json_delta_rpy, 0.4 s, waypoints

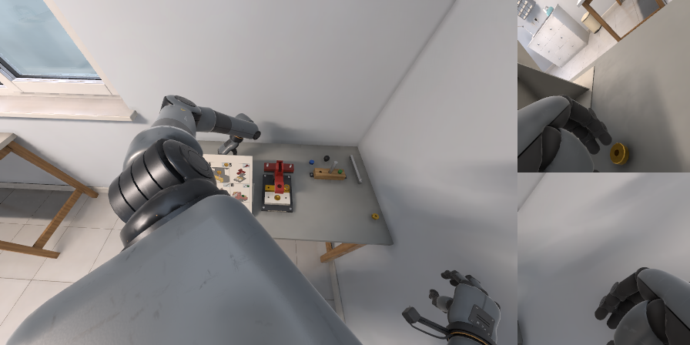R 469 -236 1005, 48 0 -88, 88 0 48, 36, tips 17 20 123, 26 73 125, 6 73 124, -13 40 66. L 338 588 835, -4 -18 -98, 96 -28 1, 43, tips 16 -17 123, 26 -76 124, 6 -77 124, -15 -77 121. Base. Head 50 55. Camera 96 56 1536, 37 44 -82, 77 -64 0

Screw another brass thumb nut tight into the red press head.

{"right": {"position": {"x": 0.1, "y": -0.2, "z": -0.1}, "thumb": {"thumb_x": 0.1, "thumb_y": 0.1, "thumb_z": 0.0}, "index": {"index_x": -0.3, "index_y": -0.1, "index_z": 0.0}, "middle": {"middle_x": 0.0, "middle_y": 0.1, "middle_z": 0.0}, "ring": {"ring_x": -0.1, "ring_y": -0.1, "ring_z": 0.1}}, "left": {"position": {"x": -15.9, "y": 12.0, "z": -10.8}, "rotation": {"roll": -0.2, "pitch": 0.1, "yaw": 4.4}, "thumb": {"thumb_x": 0.1, "thumb_y": 0.3, "thumb_z": 0.0}, "index": {"index_x": -0.1, "index_y": -0.2, "index_z": 0.0}, "middle": {"middle_x": 0.0, "middle_y": -0.2, "middle_z": 0.1}, "ring": {"ring_x": -0.3, "ring_y": 0.2, "ring_z": 0.0}}}
